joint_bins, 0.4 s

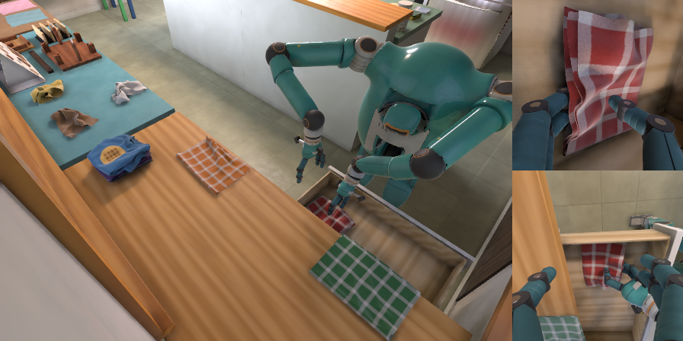R joints 79 69 -86 121 -98 65 76, 378 -193 872, 4 11 -99, -99 10 -3, 109, tips 0 -64 146, 12 62 147, -12 62 147. L joints 85 3 -120 92 -142 64 129, 348 -67 686, 48 -6 -87, 87 -10 49, 27, tips 0 23 146, 12 -22 147, -12 -22 147. Torso joints 488. Base. Camera 1119 162 1761, -51 -43 -74, -65 76 0

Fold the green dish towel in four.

127 127 128 127 128 128 128 221 128 128 128 128 128 128 128 128 128 130 129 128 133 138 122 126 60 128 129 128 128 127 128 128 127 128 129 128 128 128
